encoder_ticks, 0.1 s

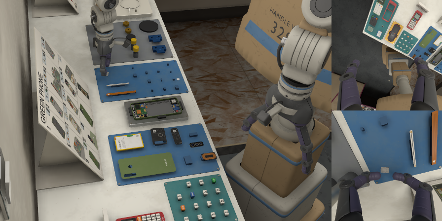R joints 37 77 -83 63 -44 10 38, 201 -649 23, -1 1 -100, 76 65 0, 24, tips 0 -21 130, 0 20 131. L joints 129 11 -107 90 -82 38 -104, 386 136 417, 0 0 -100, 0 -100 0, 126, tips 0 75 146, 0 -74 147. Torso joints 596. Base. Camera 1002 404 1096, -53 -49 -69, -72 69 6
2464,2928,1103,2762,1548,2161,2483,24,0,-21,130,0,20,131,3517,2172,829,3068,1119,2479,862,126,0,75,146,0,-74,147,596,0,0,2048

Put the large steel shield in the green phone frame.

2463,2915,1104,2729,1543,2169,2495,24,0,-21,130,0,20,131,3517,2171,829,3068,1119,2480,862,126,0,75,146,0,-74,147,596,0,0,2048
